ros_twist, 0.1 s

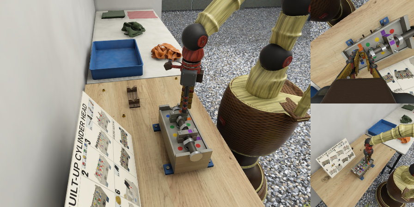R 489 141 162, 0 0 -100, 45 89 0, 20. Base. Camera 722 709 659, -15 -76 -63, -98 18 1

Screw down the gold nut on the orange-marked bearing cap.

twist: {linear: {x: 0.000, y: 0.000, z: 0.000}, angular: {x: 0.00, y: 0.00, z: 0.00}}
gripper: {position: 0.000}
cmd_vel: {linear: {x: 0.000, y: 0.000}, angular: {z: 0.00}}
